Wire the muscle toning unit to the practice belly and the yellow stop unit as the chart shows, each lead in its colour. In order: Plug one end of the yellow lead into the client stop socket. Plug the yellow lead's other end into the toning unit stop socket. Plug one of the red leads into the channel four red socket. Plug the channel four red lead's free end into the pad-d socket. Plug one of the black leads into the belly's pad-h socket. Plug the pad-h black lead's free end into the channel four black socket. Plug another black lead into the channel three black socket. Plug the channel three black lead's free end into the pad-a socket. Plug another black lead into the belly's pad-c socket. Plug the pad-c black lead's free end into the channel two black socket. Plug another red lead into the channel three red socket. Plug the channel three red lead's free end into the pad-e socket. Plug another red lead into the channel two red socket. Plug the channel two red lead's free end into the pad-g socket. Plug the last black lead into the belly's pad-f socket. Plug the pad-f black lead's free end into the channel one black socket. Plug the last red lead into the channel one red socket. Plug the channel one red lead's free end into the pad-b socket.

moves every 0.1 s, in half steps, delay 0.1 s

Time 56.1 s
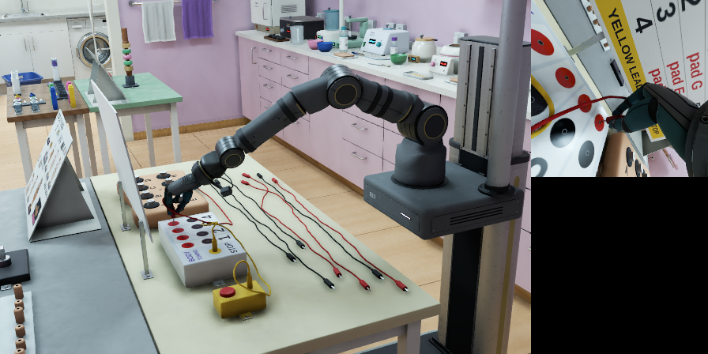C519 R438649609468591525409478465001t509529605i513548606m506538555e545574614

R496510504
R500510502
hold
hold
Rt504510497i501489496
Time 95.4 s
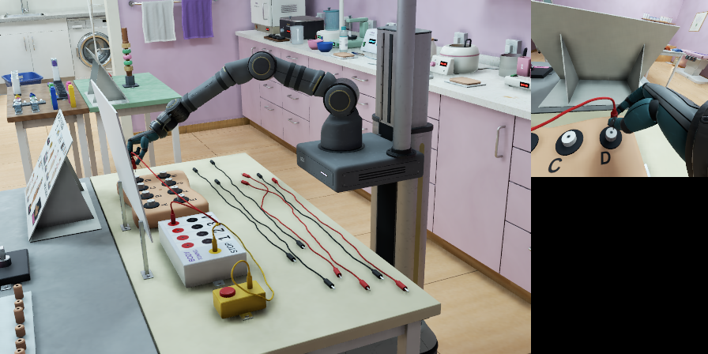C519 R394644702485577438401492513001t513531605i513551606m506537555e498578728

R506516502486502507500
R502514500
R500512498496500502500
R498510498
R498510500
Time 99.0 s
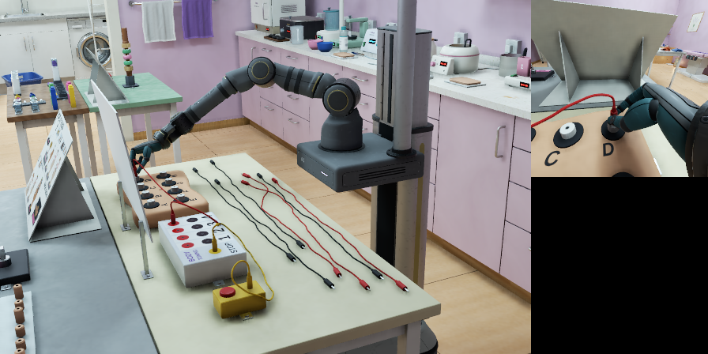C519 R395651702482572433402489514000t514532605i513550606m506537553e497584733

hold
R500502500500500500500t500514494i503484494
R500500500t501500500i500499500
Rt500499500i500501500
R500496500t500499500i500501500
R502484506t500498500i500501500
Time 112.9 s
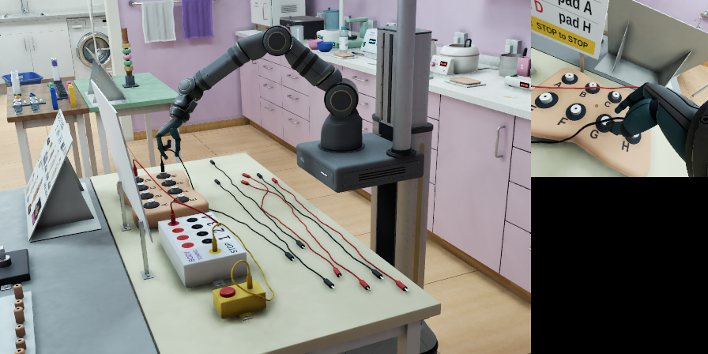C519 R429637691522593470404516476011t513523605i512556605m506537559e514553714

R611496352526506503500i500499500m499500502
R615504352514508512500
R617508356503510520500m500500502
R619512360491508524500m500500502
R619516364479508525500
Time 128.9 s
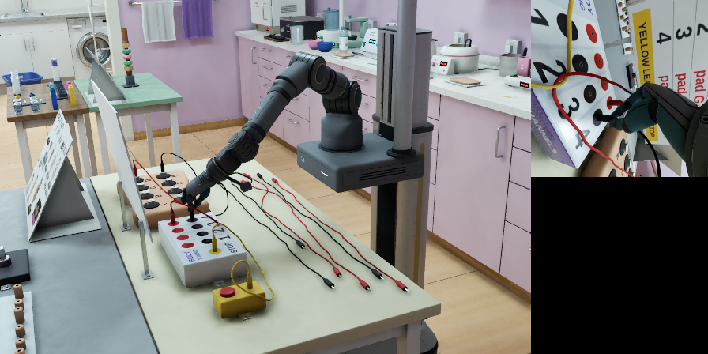C519 R449649614469586540416494447000t509530605i514543605m505537555e528571665

R500498502t504494500i499513501m500499507
R500496502500500500500t504493500i499513500m500500506
R502484498t502494500i498514498
R510468490498498500500t500497500i499506498
R533442473486496494500i500502499
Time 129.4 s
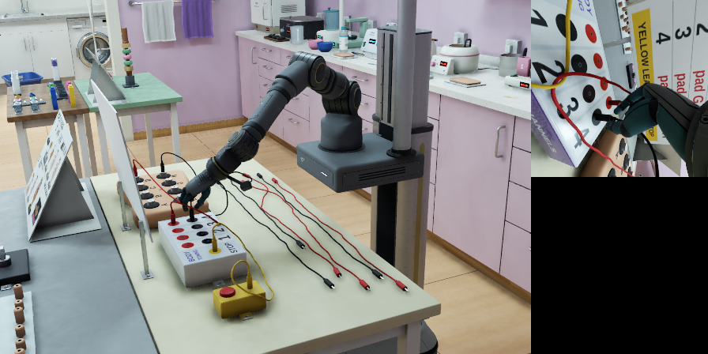C519 R450647613469586540416495447011t513523605i512557605m505537562e529570666

R558426456473494483500i500498500
R584430441451490470500
R605446430435488460500
R617470424424488451500
R623488422420490445500
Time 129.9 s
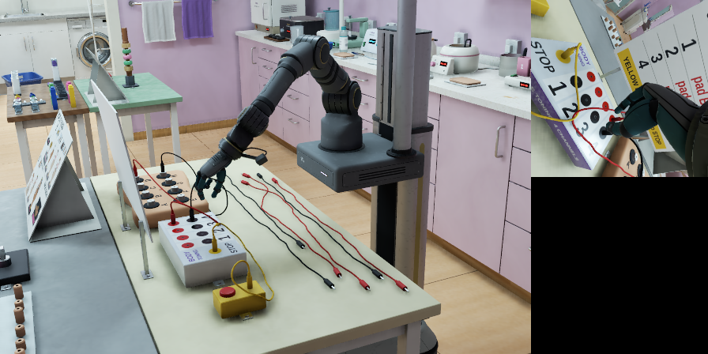C519 R464636602482597514418493443010t512523605i513555605m506537562e532560672

R627504420420494443500
R631516419422498441500
R633530417428504443500
R633540417432508446500
R633552419436512450500
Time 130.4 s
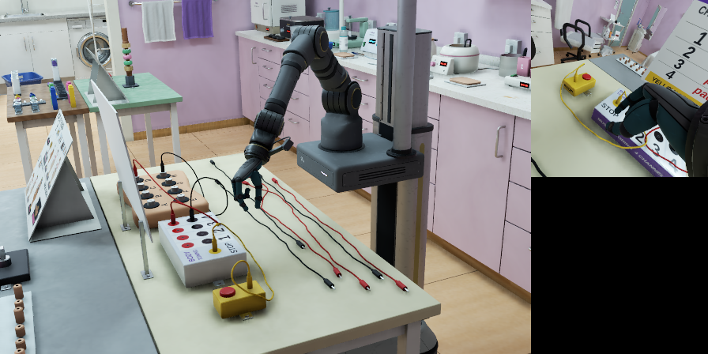C519 R495639582523587457416496446010t512523605i513555605m506537562e532555677

R629560421438516454500
R625572424441518460500
R617582426447520468500
R604596432459518479500
R586600439470516487500
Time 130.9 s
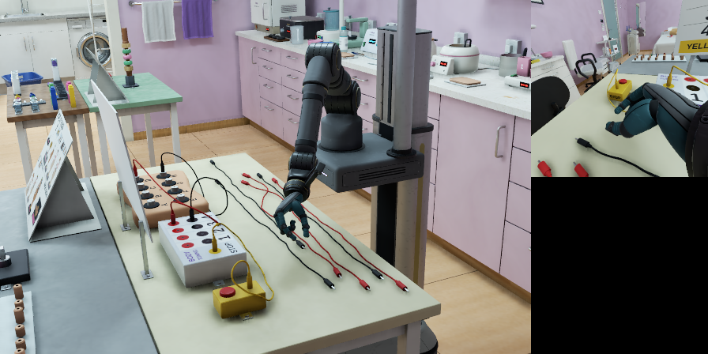C519 R519650566537558427411501455010t512523605i513555605m506537562e539565665

R560588456482510493500
R535566471
R515536485
R504516494
hold
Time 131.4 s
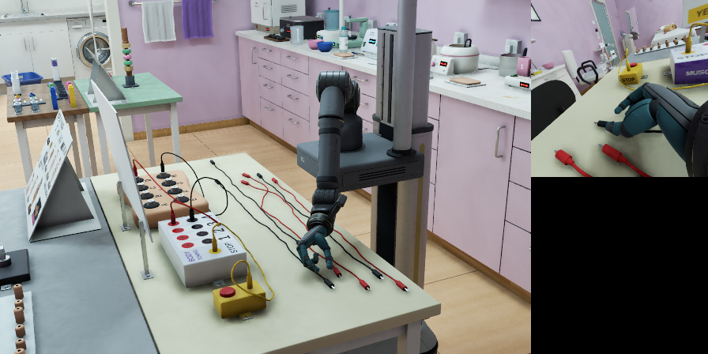C519 R529665558535548420408500461010t512523605i513555605m506537562e545582654

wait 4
R502500496
R504500490498500498500
R509504480494500498500e510522492
R511510472490500496500
R511522470488500496500
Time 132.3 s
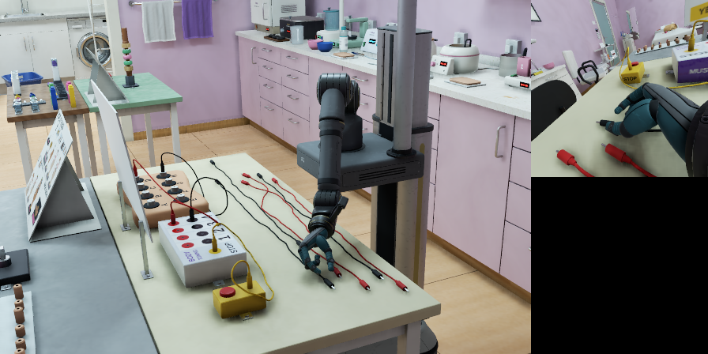C519 R530666556535547419408500460010t512523605i513555605m506537562e547585653

R507530474490502496500
R505530484492502496500
R502522494
R500512500
hold
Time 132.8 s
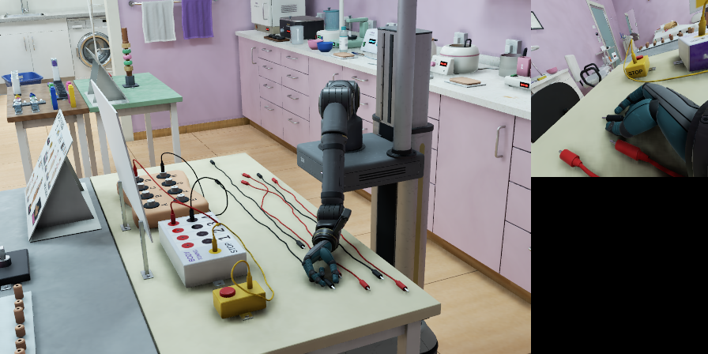C519 R532671552536541416408500461010t513523605i513555605m506537562e547593651

Rt500501500
hold
Rt499501500i500500501
Rm499500500
Rt499506500i500496501
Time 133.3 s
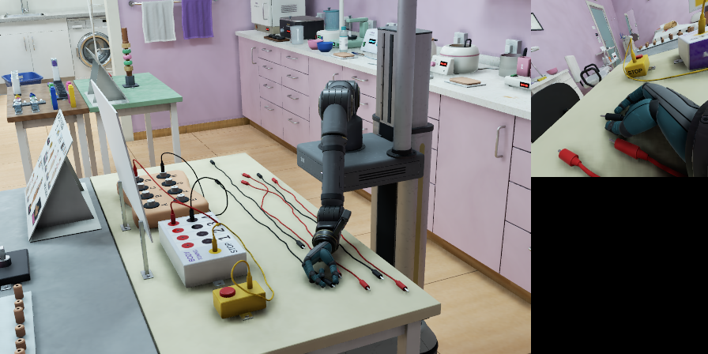C519 R532671552536541416408500461009t513524605i513555605m505537562e547593651

Ri500494500
Rt499506500i500493500
Rt500506499i501492499
Rt500503499i501495499m501500500
Rt500509498i502490497m501500499
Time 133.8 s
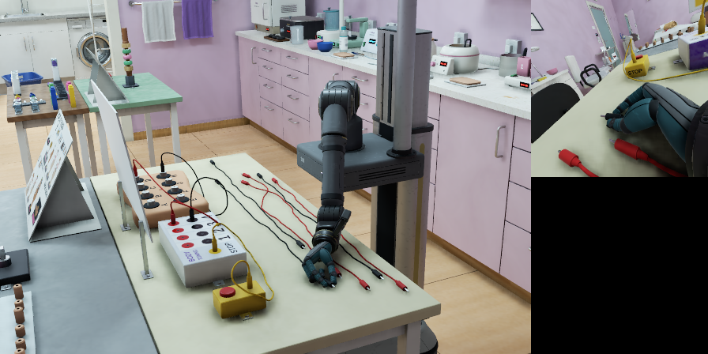C519 R532671552536541416408500461002t513528605i513550607m505537562e546593651

R500502502t500513496i502485495m500500497
Rt500515495i502484494
Rm500500497
Rm500500497
R500494504
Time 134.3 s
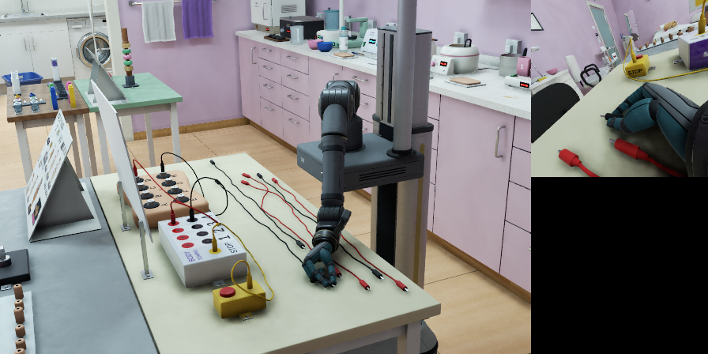C519 R532671552536541416408500461001t514529605i513548606m505537559e547593651

R498478506
R489448518506498502500m500500497
R477414535514496506500t500511497i502488496
R460392561528488513500t500508498i501492497
R447382582541482521500t501509497i502490497
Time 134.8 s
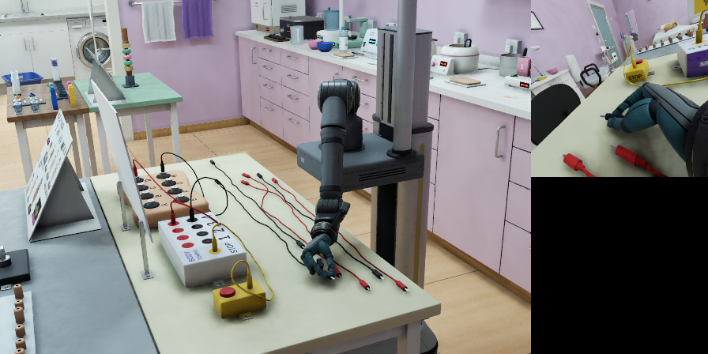C519 R530662555536545418408500460001t513529605i513548606m505537555e545580655

R434382600553476528500t501511496i502489496m500501499
R428390610561476534500t501512496i502488496
R420400613565478536500t501513496i502486495m500500499
R416410615567484536500t501514495i502485494m500500499
R408418617567490534500t501515495
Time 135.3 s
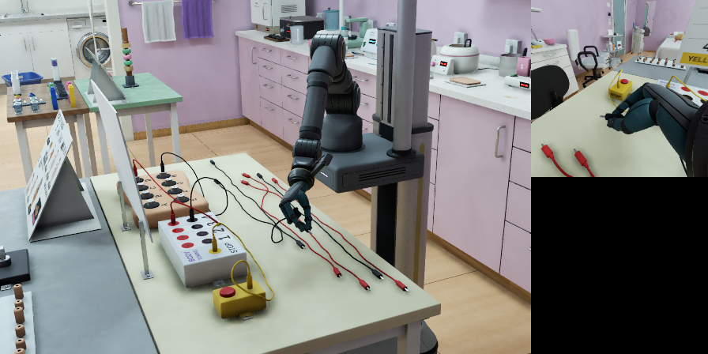C519 R517641576533578446415499447001t513529605i513548606m505538554e542554674

R400426617565500532500
R390434614565506528500e500466548
R380442608567514528500e495484526
R366450597569514528500e482504499
R355460583573510535500
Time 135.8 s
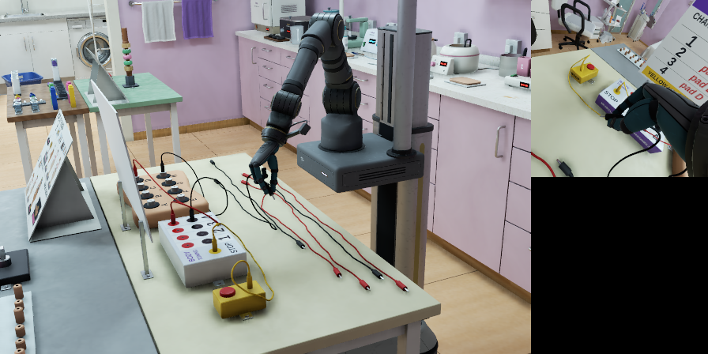C519 R495628599513598487414505449001t513529605i513548606m505538553e542547684

R348472559575502541500
R345488533574492549500
R354502505566486548500
R373516483551486542500
R403532475533490529500
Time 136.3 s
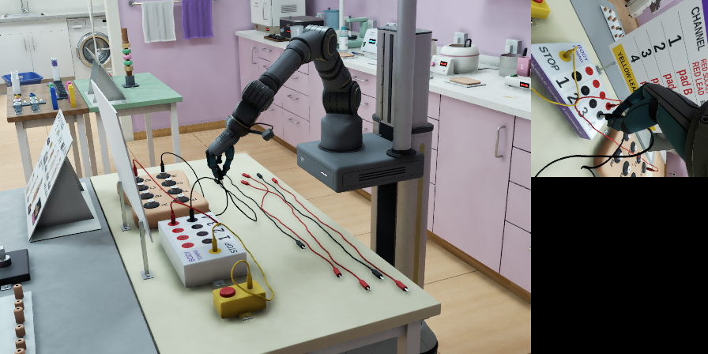C519 R464624609484592535414503450001t513529605i513548606m505538553e534561670

R437546476
R465558485
R484568493502498504500
R494572498t501511497i502489497m500500499
R500576498t501508498i501492498m501500500
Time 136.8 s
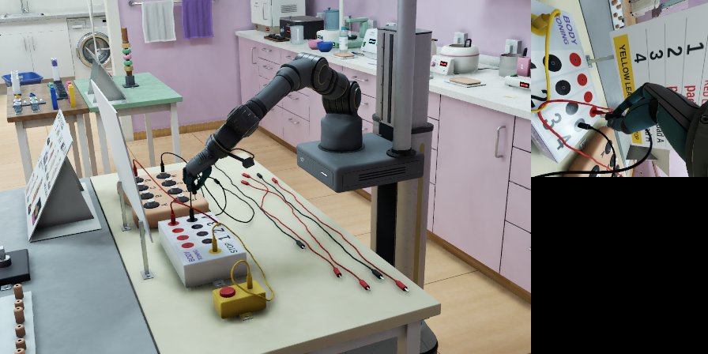C519 R453635606474586544415501447001t513529605i513548606m505538553e530574663

R504566494m500500501
R506546490m500499502
R508524488
R506510492
hold
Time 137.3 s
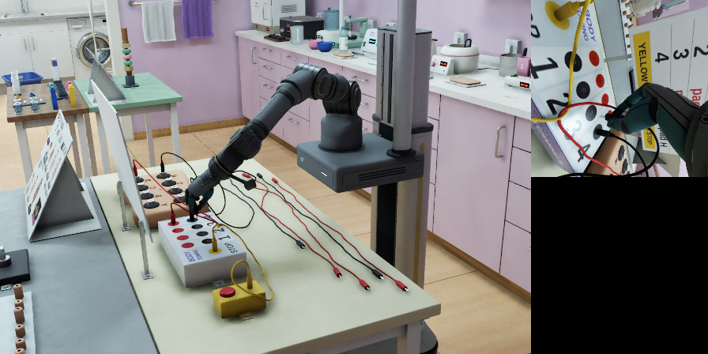C519 R454645604473586544415500447001t513529605i513548607m505537555e530579661

hold
hold
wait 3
R500508502496500506500
R500518502492500512500
R502522502492500514500
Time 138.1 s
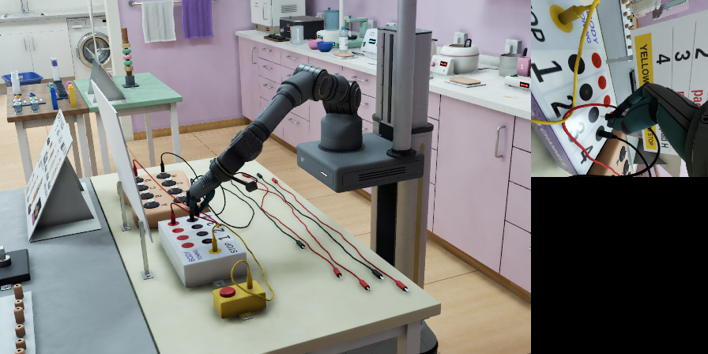C519 R454646603473586543415500447001t513529605i513548607m505537555e530579661

R500518502
R496514504
R492510504
R494510504
R498508502
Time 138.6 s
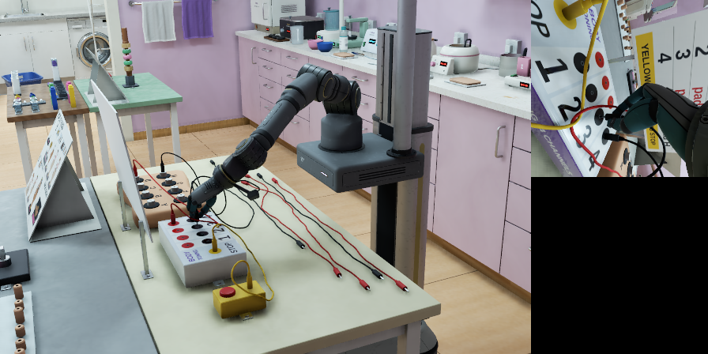C519 R453650604467586540415493447001t513529605i513548607m505537555e532579659

R502506502
hold
Rt501509498i502490497m500500501
Rt501511497i502489496
Rt501512497i502488496m500501499
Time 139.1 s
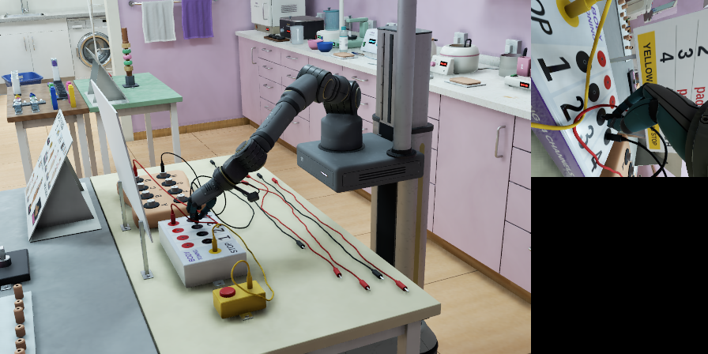C519 R454651604467586540416492447001t512529605i513548607m505537555e533580659

Rt501513496i502486495
Rt501514495i502485494m500501498
Rt502515495i503484494
Rm500500499
hold
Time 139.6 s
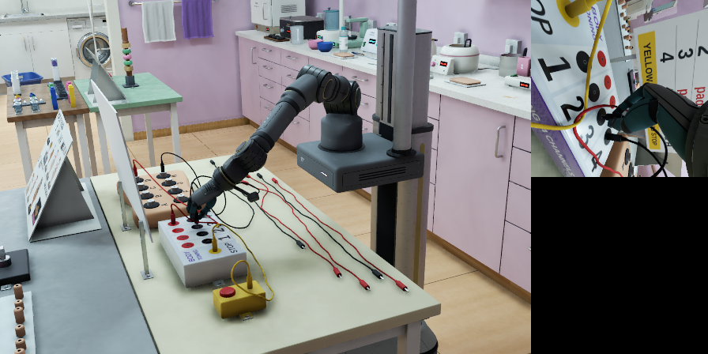C519 R454651604467586540416492447001t512529605i513548606m505538553e533580659

Rt502515495
hold
R500504502t503522491i503477490
R500508502t504529486i505470484
R500510502498500502500t504530486
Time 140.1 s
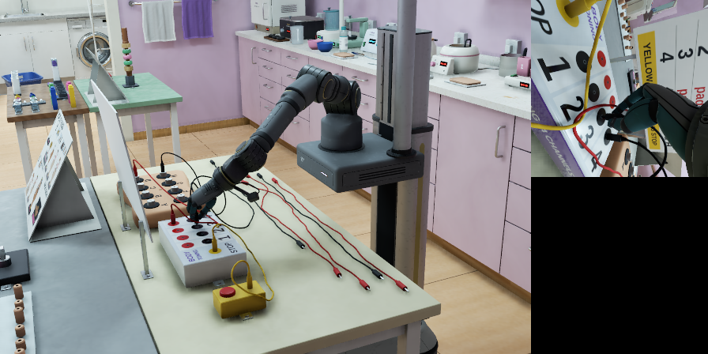C519 R454651604467586540416492447000t512530605i514548606m505538553e533580659

R500512502498500504500i506470483
R502512502498500504500t505529486
R502510504498500504500
R500508504
R500508504498500502500
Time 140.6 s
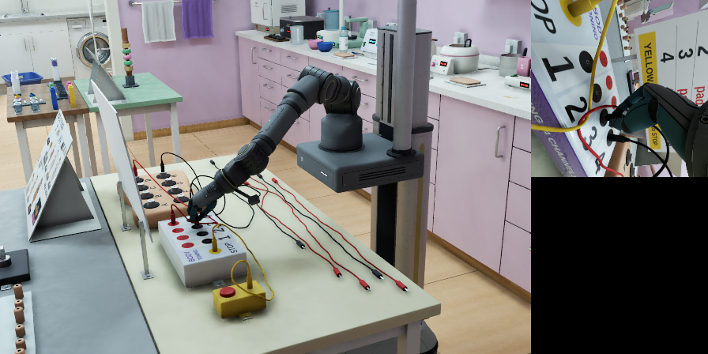C519 R454652604465585539416489447000t510531605i513548606m505538553e534580658

R500510502498500502500
R502514504496500506500
R502518506494500508500
R502522506494500510500
R502524506496500508500
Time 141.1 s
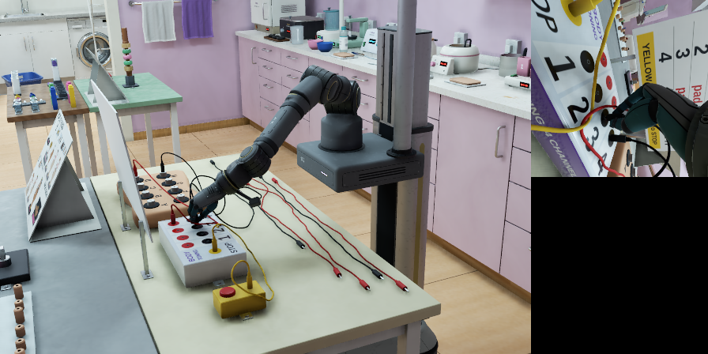C519 R454653603461585536417484447000t508531604i513548606m505538553e537580657

R502524504
R500524506
R500514506
R498510504
R498504504502500494500
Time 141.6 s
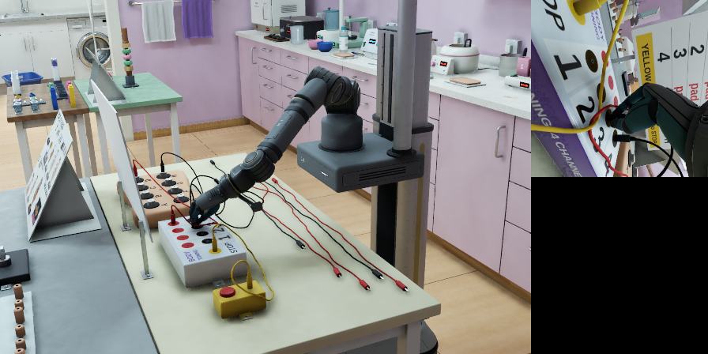C519 R454654604458584534417480448000t507532604i513548606m505538553e538581656

R498500504504500492500
R498500504
hold
hold
hold
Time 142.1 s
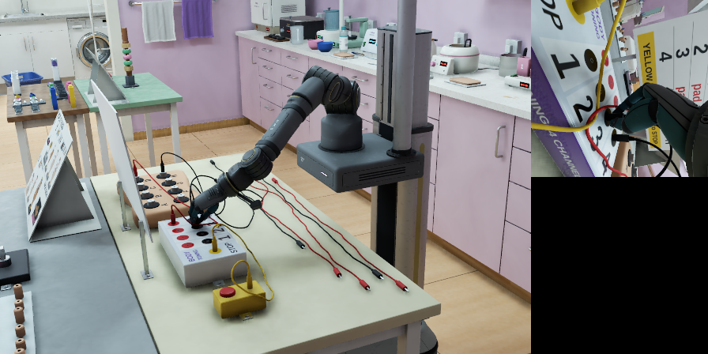C519 R454654604461585536417484447000t509532604i513548606m505538553e537580657

R500500502t507525489i506472486
R500498502t505512495i503485493m500500502
Rt504497499i500501498m500499505
R500496502t503492500i499507499m500499505
R504482500t504492500i499507499
R506464504498500498500t502493501i499506500m500500502
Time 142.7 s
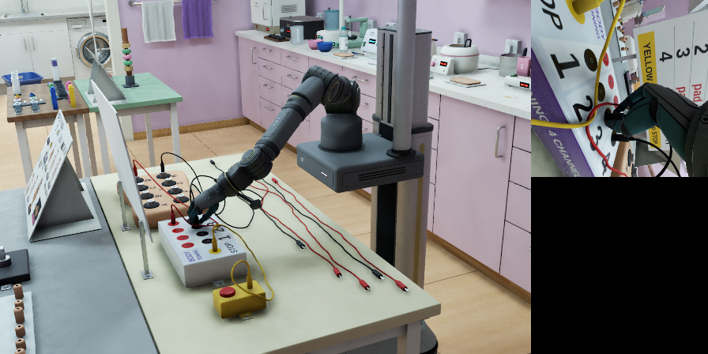C519 R454653604461585536417484447007t512525604i513554605m506537558e537580657

R509440524492500490500t501498500i500502500m500500502
R510426552487500478500
R509428594479500461500t500501500m500500502
R503442630474498449500
R502460658474496449500i500499500m500500502
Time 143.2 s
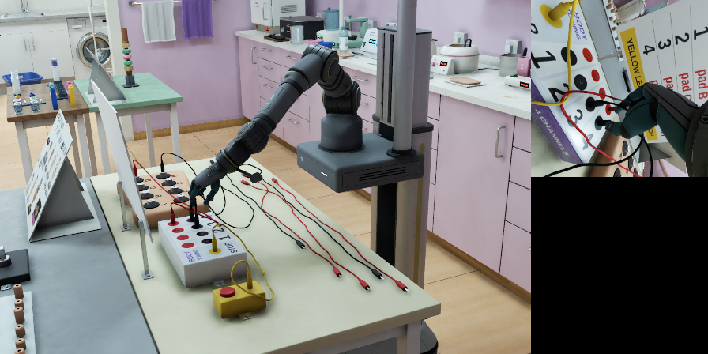C519 R456642615476593528415494448011t513523604i513556605m506537561e535561669

R500474670475492459500
R502488672477486477500
R502498672478480493500
R504506672482478509500
R506510670487478520500t500503500i500498500
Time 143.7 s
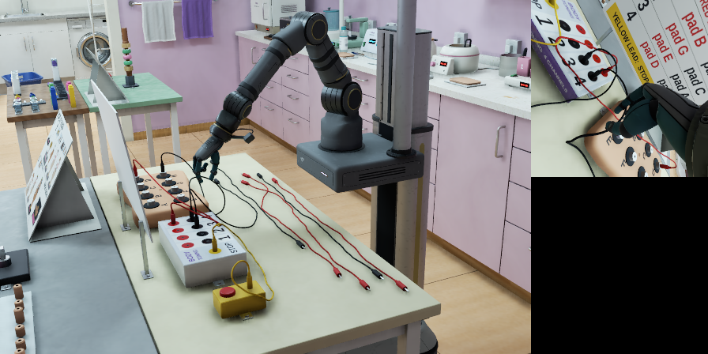C519 R457639649490599510420498440010t513523604i513555605m506537562e532544697

R508516666497482530500t500507499i501494499m500500498
R510520660505488532500t500501500i500499500m499500500
R509524650513498532500t499498500i499502500m500500501
R507526640521506529500
R505528630529516521500m500500501
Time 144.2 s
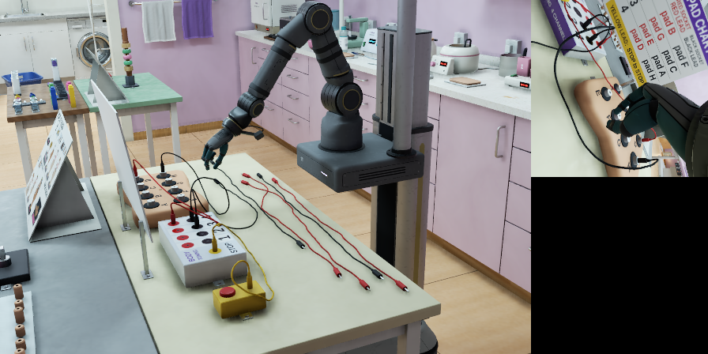C519 R458643682468594511427483434008t513525604i513554605m505537562e537541706

R504528618533522515500
R504528604536526507500t500499500
R503528590536526505500
R501530576536528503500
R500534570536530503500
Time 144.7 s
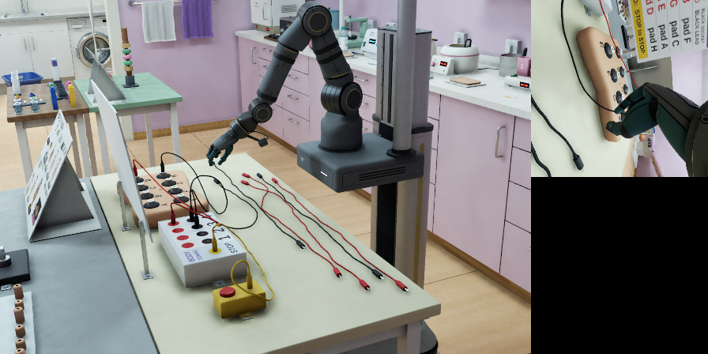C519 R458648704465586538418492443009t512524604i513555605m505537563e535542702

R499544572536530503500
R499554572534528503500e449550428
R498558560524520503500
R497552542
R497534522
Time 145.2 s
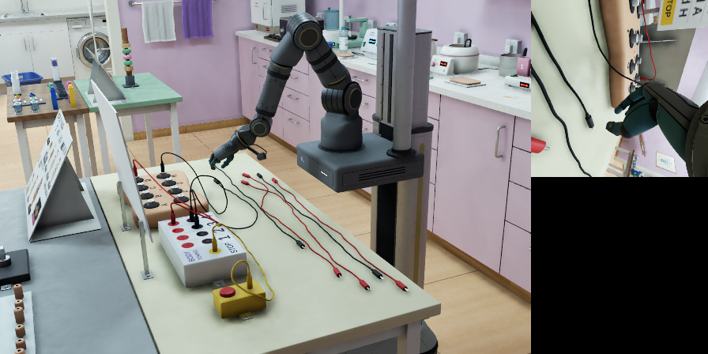C519 R458658718472575560410500457010t512524604i513555605m505537563e526550690

hold
hold
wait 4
R496502504506500500500
R494504508510500504500
R492516514520500509500
